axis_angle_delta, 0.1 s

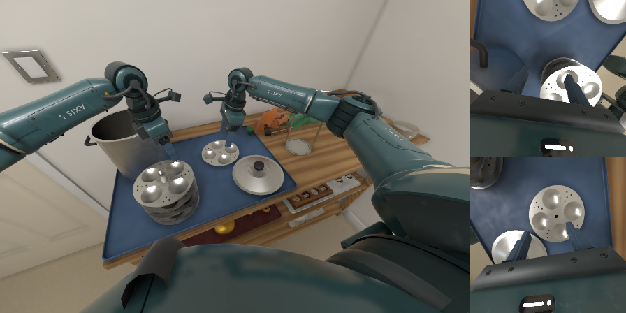R 555 -171 116, 6 25 -97, 100 -7 4, 70. L 508 23 157, 2 -14 -99, -97 -25 1, 70. Base. Camera 105 -30 479, 66 -26 -70, -37 -93 0

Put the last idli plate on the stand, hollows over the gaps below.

right position: 2.6 -3.3 -1.7; rotation: -0.34 0.07 0.94 8.8
left position: 2.6 -4.1 -1.8; rotation: -0.56 -0.83 -0.04 0.4
base: 0.0 0.0 0.0
